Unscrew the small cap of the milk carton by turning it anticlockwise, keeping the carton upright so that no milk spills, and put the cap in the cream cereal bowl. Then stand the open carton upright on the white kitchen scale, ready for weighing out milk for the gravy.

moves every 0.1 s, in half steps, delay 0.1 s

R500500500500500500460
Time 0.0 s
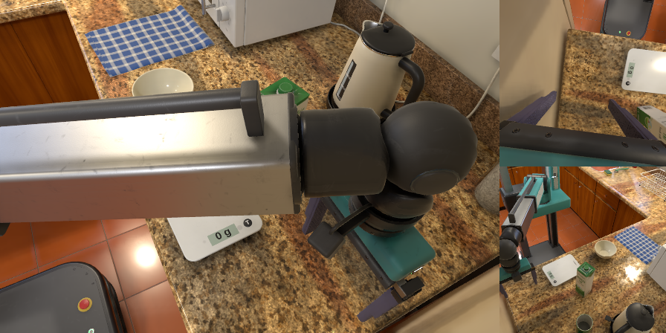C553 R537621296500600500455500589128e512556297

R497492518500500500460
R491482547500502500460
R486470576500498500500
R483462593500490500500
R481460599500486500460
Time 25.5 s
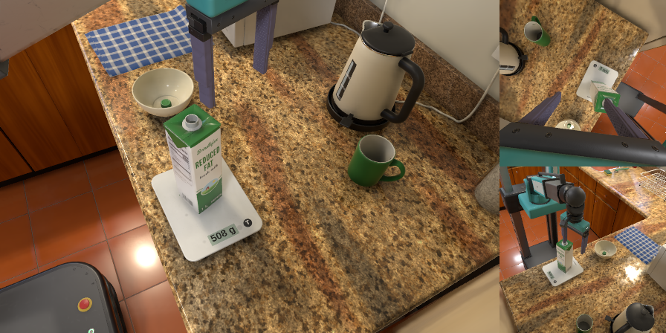C553 R498593359500600500430500428105e476532352

hold
hold
hold
hold
hold
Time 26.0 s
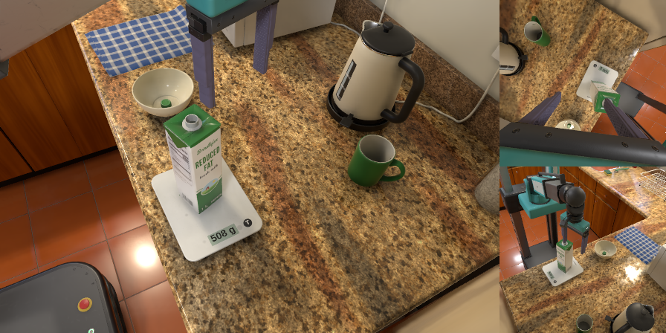C553 R498593359500600500430500428105e476532352

done
